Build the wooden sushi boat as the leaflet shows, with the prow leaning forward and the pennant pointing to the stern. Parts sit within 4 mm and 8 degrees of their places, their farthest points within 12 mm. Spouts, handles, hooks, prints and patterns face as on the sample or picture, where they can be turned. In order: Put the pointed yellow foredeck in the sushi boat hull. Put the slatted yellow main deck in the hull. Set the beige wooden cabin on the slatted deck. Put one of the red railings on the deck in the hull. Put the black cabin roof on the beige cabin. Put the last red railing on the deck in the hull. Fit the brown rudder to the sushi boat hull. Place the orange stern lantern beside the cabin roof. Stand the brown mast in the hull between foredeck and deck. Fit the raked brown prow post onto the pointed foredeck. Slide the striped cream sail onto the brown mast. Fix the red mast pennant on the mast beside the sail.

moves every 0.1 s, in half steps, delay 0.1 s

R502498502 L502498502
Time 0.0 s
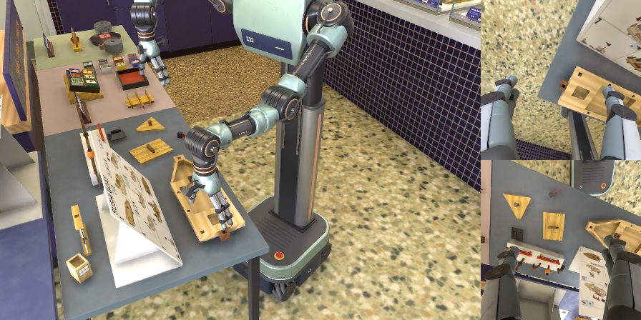C536 R413666616500600500573500432126t500425646i512574647m488574647e427553674 L474703468500600500427500568126t500575645i512426647m488426647e528649526

R504498501
R508502499498502498500
R513506494493502493500
R520510486488504490500
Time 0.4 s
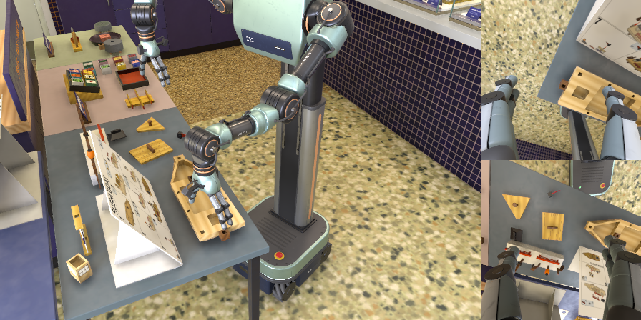C536 R415666615502600498572497431126t500425646i512574647m488574647e427554674 L474703468500600500427500568126t500575645i512426647m488426647e528649526

R527514479483506487500
R534518473480508481500
R537518467476512478500
R537518460471516477500
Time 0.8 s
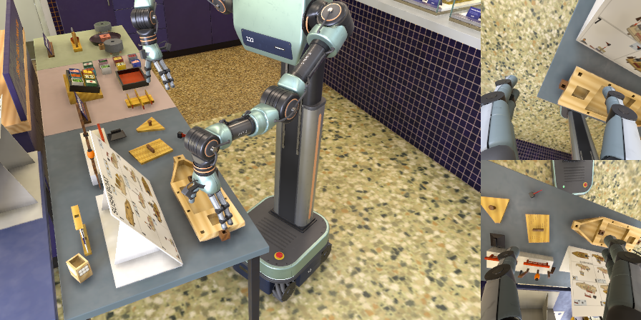C536 R421670609514598484567479429126t500425646i512574647m488574647e424559677 L473703468500600500427500568126t500575645i512426647m488426647e528649526

R538516454465520474500
R534512451462524472500
R525508451460530473500
R517506450461536475500
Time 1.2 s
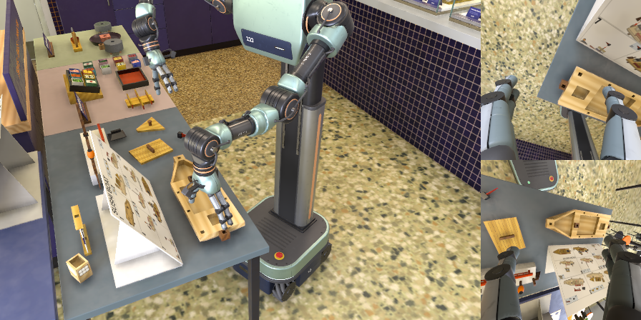C536 R427673598526586456547449428126t500425646i512574647m488574647e419571684 L473703468500600500427500568126t500575645i512426647m488426647e528649526

R507506452461542475500
R494506458463548474500
R478510471465552478500
R465516484472560479500
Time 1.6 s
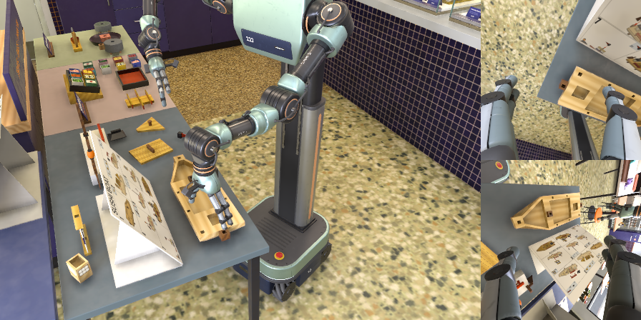C536 R425675588520566427512425435126t500425646i512574647m488574647e418587693 L473703468500600500427500568126t500575645i512426647m488426647e528649526

R454526503478564480500
R445540522484568481500e522584553
R443556543492572481500e533588557
R445570565503574481500e540584553
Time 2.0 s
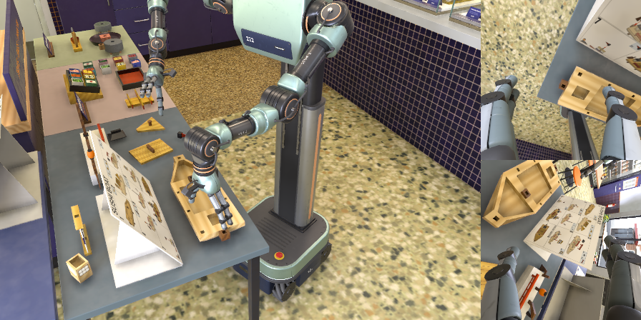C536 R413683591490555417472419449126t500425646i512574647m488574647e422604704 L473703468500600500427500568126t500575645i512426647m488426647e528649526

R448574579511574484500e546574548
R452562582519568490500e544562539
R460546579524556496500e536552528
R468532571530544498500e532544518 L504498499
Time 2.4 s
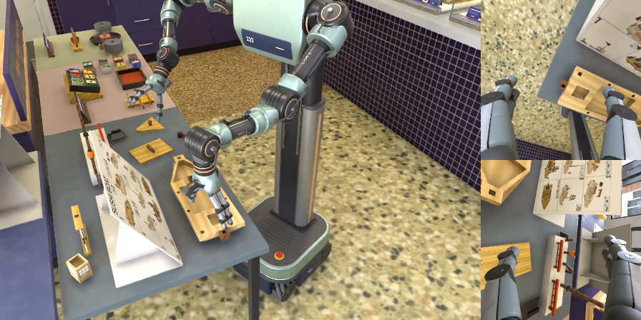C536 R402697607459566437443427461126t500425646i512574647m488574647e432619713 L473703468500600500427500568126t500575645i512426647m488426647e528649526

R481522561534532498500e525540512
R496518556537524493500
R513514550538516487500
R529512545537508483500
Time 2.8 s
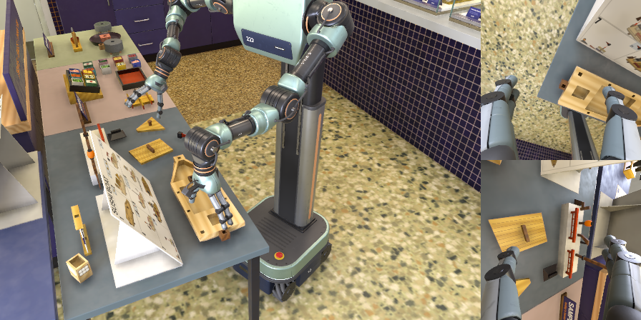C536 R400703619454581463433441456126t500425646i512574647m488574647e436626714 L474703468500600500427500568126t500575645i512426647m488426647e528649526

R540512541535502479500
R549510536532496476500
R555506531530490474500
R558500526525486473500
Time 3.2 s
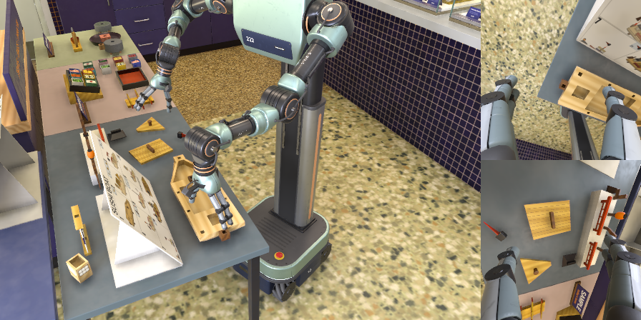C536 R410706627469594483426465443126t500425646i512574647m488574647e439633714 L474703468500600500427500568126t500575645i512426647m488426647e528649526

R559496522523486473500
R556494518520484476500
R553492512516482477500
R543490512512484479500
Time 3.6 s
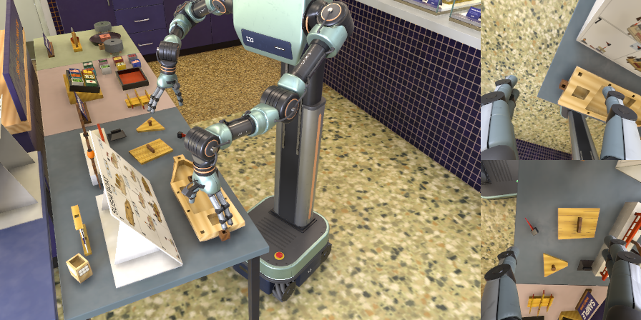C536 R421705630488599494429487430126t500425646i512574647m488574647e441639712 L474703468500600500427500568126t500575645i512426647m488426647e528649526

R539490511509486482500
R532490508508488486500
R523492506506490489500
R515494505
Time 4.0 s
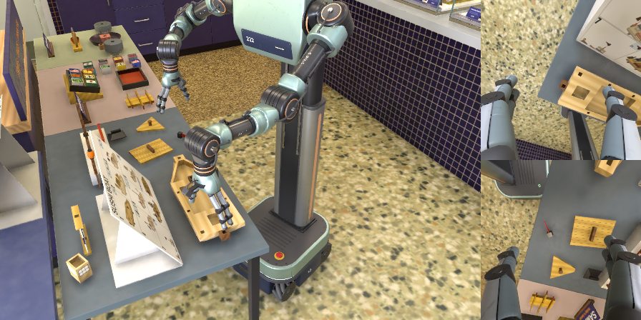C536 R428704632499600499435499424126t500425646i512574647m488574647e441642711 L474703468500600500427500568126t500575645i512426647m488426647e528649526

R507496505502498498500
hold
hold
hold
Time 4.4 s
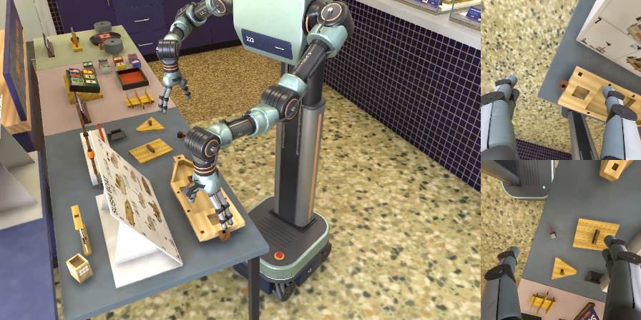C536 R429704632500600500436500423126t500425646i512574647m488574647e441642711 L474703468500600500427500568126t500575645i512426647m488426647e528649526

hold
hold
R505496503
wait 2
Rt500501500i500499500m500499500
R494500501500502500500t500509500i500491500m500491500
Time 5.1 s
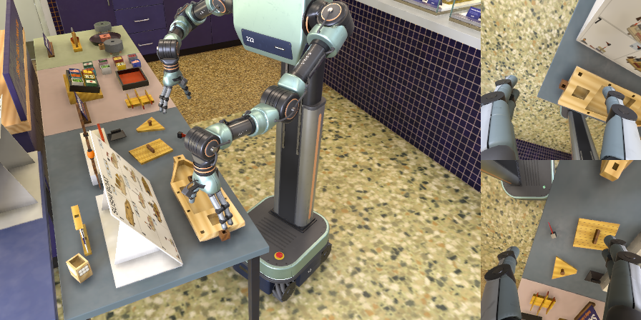C536 R429703632500600500436500423126t500425646i512574647m488574647e441641711 L474703468500600500427500568126t500575645i512426647m488426647e528649526

R482504499500504500500t500512500i500488500m500488500
R461512499500508500500t500511500i500489500m500489500
R441522501498514500500t500508499i500490499m500490499
R421530504498520502500t500507500i500489500m500489500
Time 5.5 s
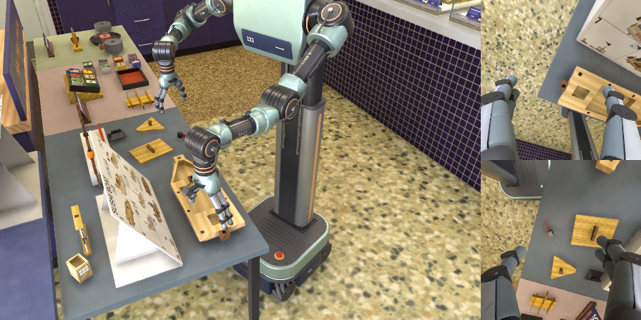C536 R421706632501600500431500427105t500438646i512560647m488560647e441643709 L474703468500600500427500568126t500575645i512426647m488426647e528649526

R410536507498524502500t500506500i500489500m500489500
R405542516498528502500t500506500i500488500m500488500
R407544525499532504500t500507500i500489500m500489500
R418544540499536504500t500507500i500489500m500489500
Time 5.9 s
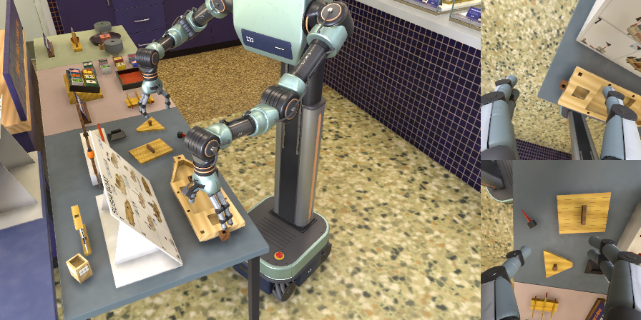C536 R402715635500600499418499442084t500445646i512547647m488547647e441649705 L473703468500600500427500568126t500575645i512426647m488426647e528649526

R431544554499538504500t500508500i500488500m500488500
R454540570499536504500t500509500i500488500m500488500
R474536580499534504500t500509500i500488500m500488500
R489536592499530504500t500509500i500495500m500495500
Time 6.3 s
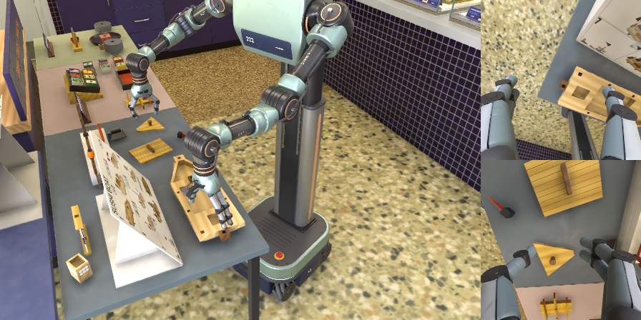C536 R390724648497600499406497465061t500455646i512533647m488533647e439641709 L473703468500600500427500568126t500575645i512426647m488426647e528649526

R495538594500524502500t500509500i500495500m500495500
R499536582500520502500t500512500
R500534563500520502500t500502499i500496499m500496499
R501526540500518502500t500510498i500491498m500491498
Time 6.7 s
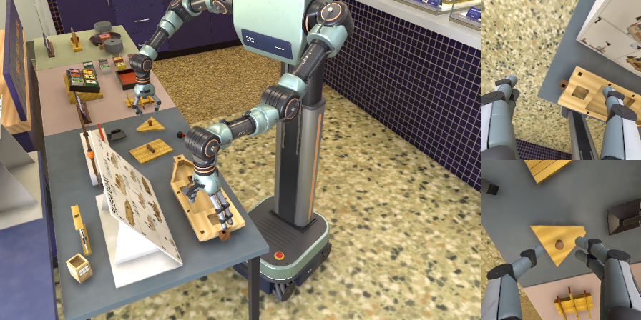C536 R389733666495600499402495481046t500466646i512529647m488529647e437629714 L474703468500600500427500568126t500575645i512426647m488426647e528649526

R504518520498516500500t500502500i500499500m500499500
R503508507t500509499i500495499m500495499
Rt500501501i500504501m500504501
hold
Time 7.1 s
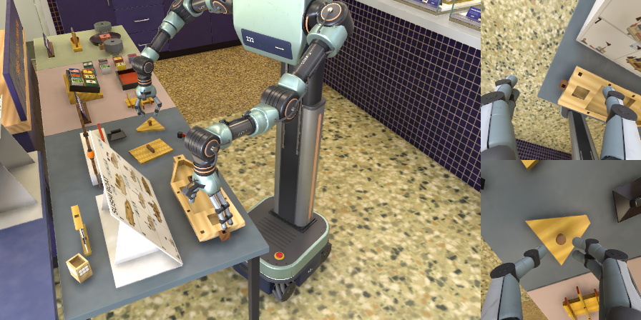C536 R389736668495600499401495488035t500472645i512525646m488525646e438631715 L474703468500600500427500568126t500575645i512426647m488426647e528649526

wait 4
R504496499
hold
hold
hold
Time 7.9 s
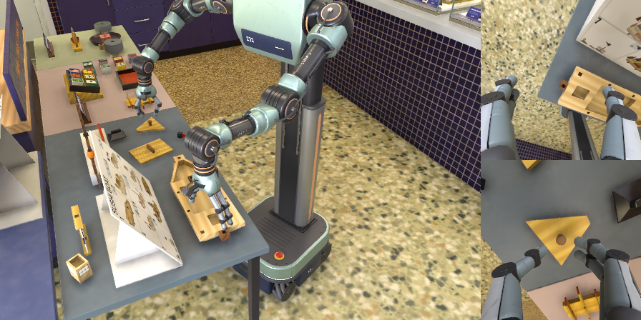C536 R389735668495600499401495488041t500470646i512528647m488528647e438631715 L474703468500600500427500568126t500575645i512426647m488426647e528649526

R504502501502502502500
R504510501
R504526501
R502536502500500502500
R502538502
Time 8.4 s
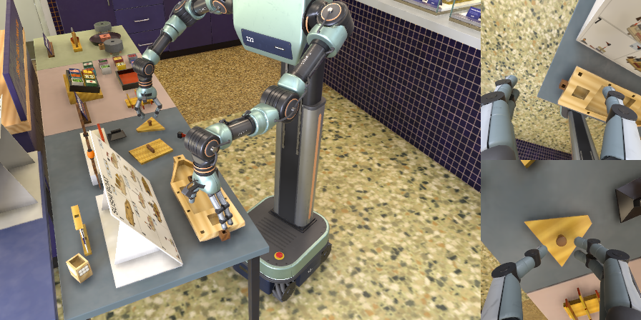C536 R389740668495600500401495489041t500470646i512528647m488528647e443640713 L474703468500600500427500568126t500575645i512426647m488426647e528649526

R502534500t500503500i500497500m500497500
R502526500t500505499i500496499m500496499
R502516500t500503500i500497500m500497500
Rt500506499i500496499m500496499
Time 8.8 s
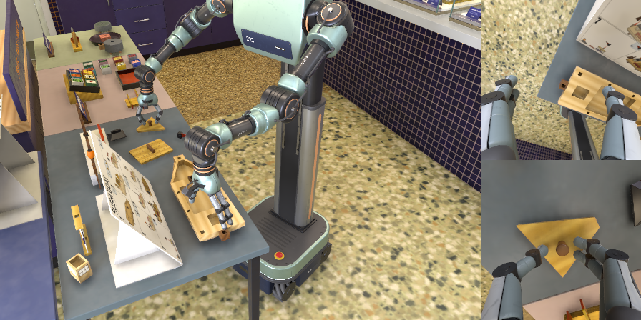C536 R389746668494600500401494489035t500473645i512526646m488526646e447648710 L474703468500600500427500568126t500575645i512426647m488426647e528649526

R504500501t500500501i500500501m500500501
Rt500499500
Rt500504500i500496500m500496500
Rt500505500
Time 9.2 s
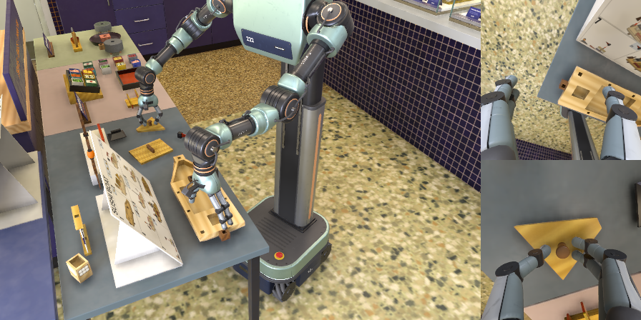C536 R389747668494600500401494489033t500475645i512525647m488525647e447649710 L474703468500600500427500568126t500575645i512426647m488426647e528649526

Rt500505500i500494500m500494500
Rt500505500i500495500m500495500
Rt500505500i500495500m500495500
Ri500495500m500495500
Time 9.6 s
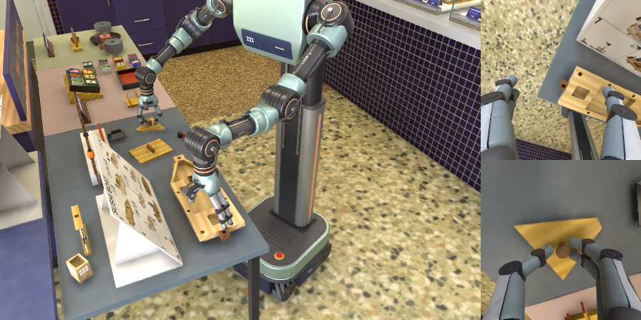C536 R389747668494600500401494489020t500481645i512519647m488519647e447649710 L474703468500600500427500568126t500575645i512426647m488426647e528649526

Rt500505500i500495500m500495500
Rt500505500i500495500m500495500
Rt500505500i500495500m500495500
Rt500505500i500495500m500495500
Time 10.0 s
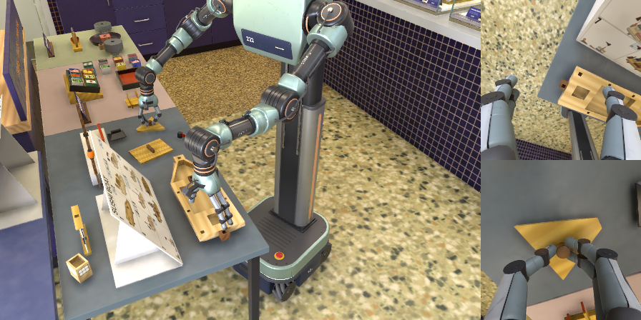C536 R389747668494600500401494489009t500487645i512513647m488513647e447649710 L474703468500600500427500568126t500575645i512426647m488426647e528649526

Rt500499500i500499500m500495500
Rt500505498i500496498m500496498
Rt500514493i500489495m500490495
Rt500523488i500483492m500485492
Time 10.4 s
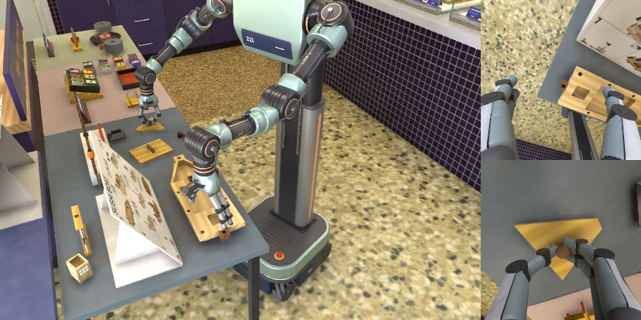C536 R389747668494600500401494489005t500489645i512511646m488510646e447649710 L474703468500600500427500568126t500575645i512426647m488426647e528649526

Rt500523487i500483492m500484492
Ri500482492m500484493
Rt500520489
Ri500481491
